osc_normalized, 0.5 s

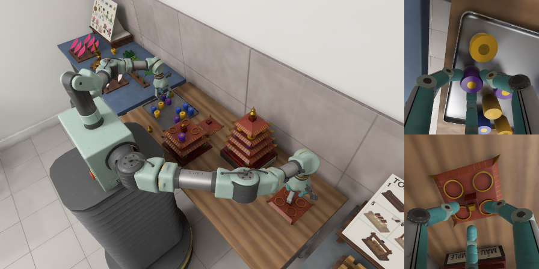R 557 -542 88, 0 0 -100, -70 71 0, 45, tips 0 -31 146, 27 15 146, -26 15 146. L 542 470 36, 1 0 -100, 69 -72 1, 30, tips 0 23 146, 20 -11 146, -20 -12 146. Base. Camera -65 -787 1118, 39 56 -73, 78 -63 -6

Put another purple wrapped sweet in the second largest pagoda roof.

[0.000, 0.000, 0.000, 0.000, 0.000, 0.000, 0.36, 0.000, 0.000, 0.000, 0.000, 0.000, 0.000, 0.000, 0.000, 0.000, -0.044, -0.205, 0.345, 0.000, 0.000, 0.000, 0.79, 0.000, 0.000, 0.000, 0.000, 0.000, 0.000, 0.000, 0.000, 0.000, 0.000, 0.000, 0.000]
